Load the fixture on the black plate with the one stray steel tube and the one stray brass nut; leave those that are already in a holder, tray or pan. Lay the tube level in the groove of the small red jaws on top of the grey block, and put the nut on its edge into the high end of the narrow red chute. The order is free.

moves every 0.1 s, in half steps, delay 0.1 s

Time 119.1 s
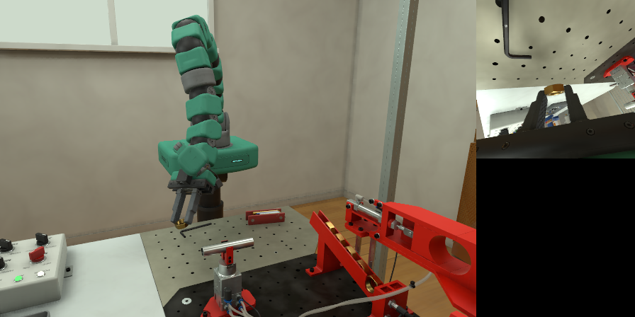C514 R464582425483572432588481457029e464480490

R560464488508494463500
R560464488508496463500
R561464489510496462500
R561462489510496462500
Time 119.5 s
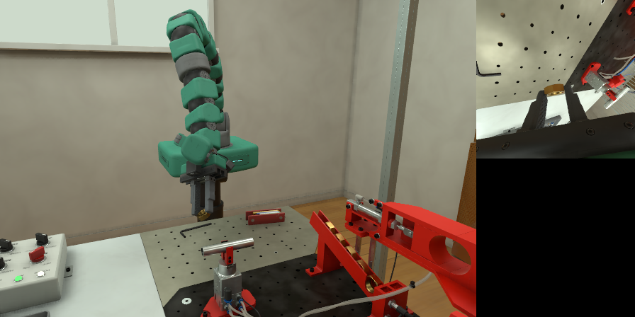C514 R477576422505578438582461457029e460473492

R560460488507496461500
R561460489507496461500
R561460489507494461500
R563460488507496461500
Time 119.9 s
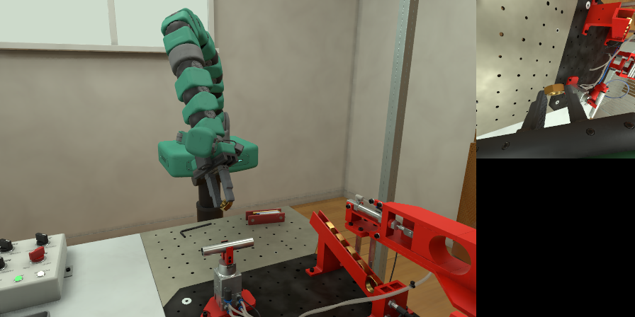C514 R491569420527578444569443455029e456470492

R560460488508496463500
R561464489511496463500
R563468488513496467500
R564474486516496468500
